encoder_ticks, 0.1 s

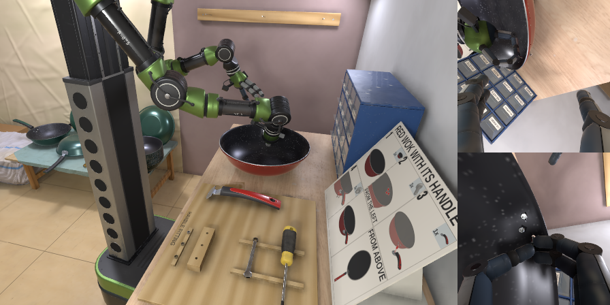R joints -24 27 58 28 -86 -65, 535 176 953, -10 91 -41, 21 42 88, 0, tips 0 -8 130, 12 8 132, -12 6 130. L joints 9 -24 136 -14 -92 -52, 425 257 1037, 71 -20 -67, -40 68 -62, 126, tips 0 75 145, 12 -74 147, -12 -74 147. Torso joints 753. Base. Camera 720 -863 1439, -30 82 -49, 94 35 2
1770,2351,2708,2372,1066,1309,0,0,-8,130,12,8,132,-12,6,130,2147,1777,3596,1893,998,1461,126,0,75,145,12,-74,147,-12,-74,147,753,0,0,2048

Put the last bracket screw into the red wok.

1768,2356,2699,2373,1070,1309,0,0,-5,128,12,5,130,-12,6,130,2147,1778,3596,1893,998,1461,126,0,75,145,12,-74,147,-12,-74,147,753,0,0,2048
